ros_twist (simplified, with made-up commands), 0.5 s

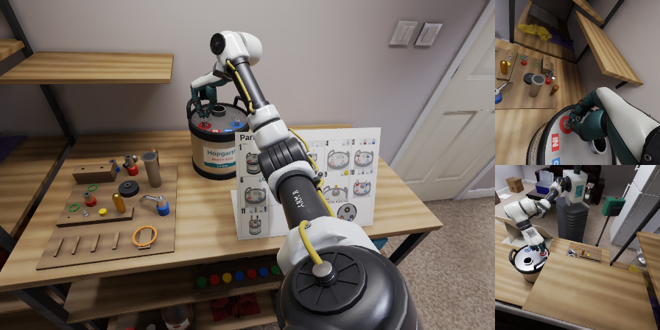R 539 -564 239, 2 5 -100, 98 21 3, 1, tips 15 38 124, 24 51 125, 6 55 126, -10 41 61, -21 40 55. Base. Head -56 38. Camera 83 -78 609, 38 -65 -65, -83 -56 7

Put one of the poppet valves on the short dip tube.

twist: {linear: {x: -0.003, y: 0.000, z: -0.007}, angular: {x: -0.02, y: -0.04, z: 0.00}}
gripper: {position: 0.000}
thumb: {thumb_x: 0.000, thumb_y: 0.000, thumb_z: 0.000}
index: {index_x: 0.000, index_y: 0.000, index_z: 0.000}
middle: {middle_x: 0.000, middle_y: 0.000, middle_z: 0.000}
ring: {ring_x: 0.000, ring_y: 0.000, ring_z: 0.000}
little: {little_x: 0.000, little_y: 0.000, little_z: 0.000}
cmd_vel: {linear: {x: 0.000, y: 0.000}, angular: {z: 0.000}}
head: {pan: 0.00, tilt: 0.00}
